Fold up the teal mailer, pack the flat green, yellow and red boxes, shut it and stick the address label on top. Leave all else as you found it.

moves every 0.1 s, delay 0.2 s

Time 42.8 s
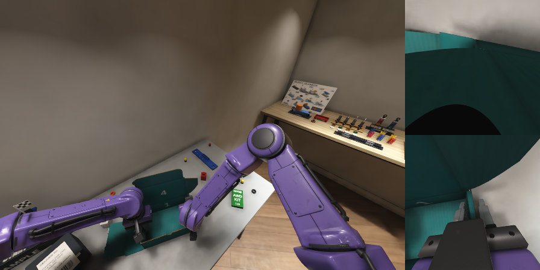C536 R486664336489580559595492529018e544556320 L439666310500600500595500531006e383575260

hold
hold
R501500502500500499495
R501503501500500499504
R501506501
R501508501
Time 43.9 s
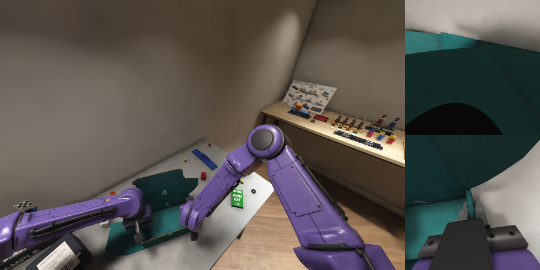C536 R485665336487580559595493531016e544558321 L438667311500600500595500531006e382575260

R501513504
R500514505
hold
R501514505502501498510
R500514505502501498506
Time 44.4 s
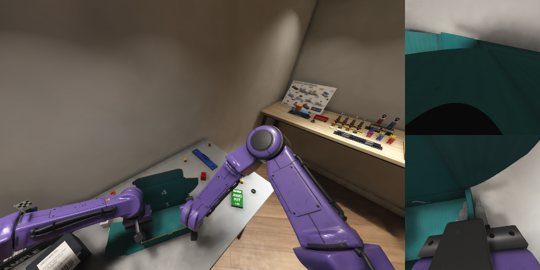C536 R485666337487581558595494530016e544558322 L438667311500600500595500531006e382575261

hold
R500514506
hold
R500511505
R500507504e495507501
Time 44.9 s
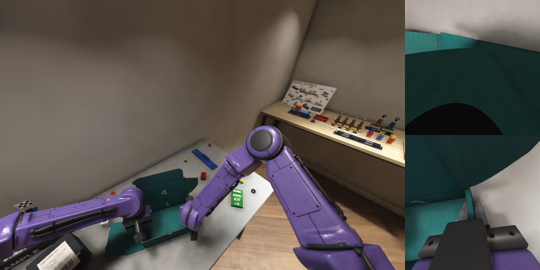C536 R485667337487581557595493531021e544558322 L438667311500600500595500531006e382575261

R500503504e498505501
R500501503
R500501503
R500501502
hold
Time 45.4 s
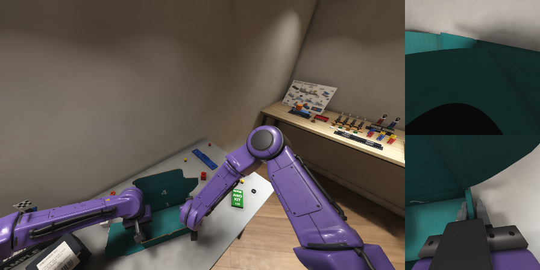C536 R486666336489581557595492530021e544558321 L439666310500600500595500531006e382574260

hold
hold
R497500501500499505500 L499503501500500500515
R496498501499499509500 L499501501
R496498501498499508500 L499493501
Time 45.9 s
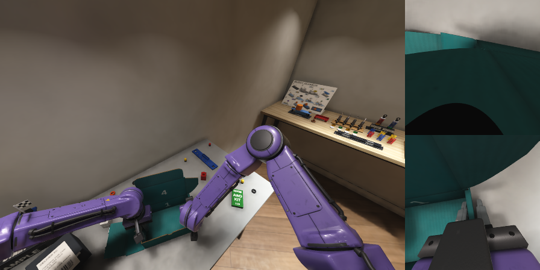C536 R486666336489580558595491530021e545558321 L439666310500600500595500531007e382575260

R498499501499500505479 L500482501
L499476499
L497474498
L493470497e493488488
R501500501 L489466498501499499478
